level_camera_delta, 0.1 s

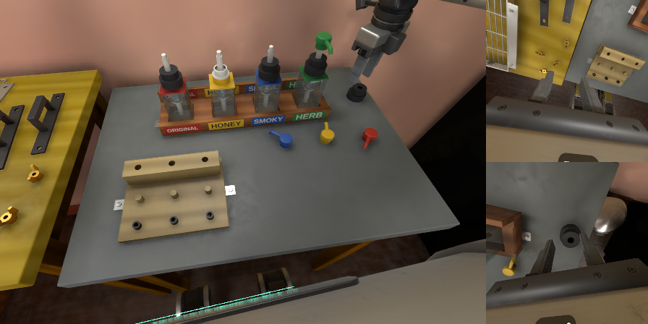R 300 346 500, 0 100 0, 82 0 57, 45. L -356 139 173, 0 100 0, 97 0 22, 45. Base. Head -11 56. Camera 1211, 0 83 56, 100 0 0

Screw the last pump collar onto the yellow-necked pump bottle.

R510508493500493500500 L500500500 B500500500
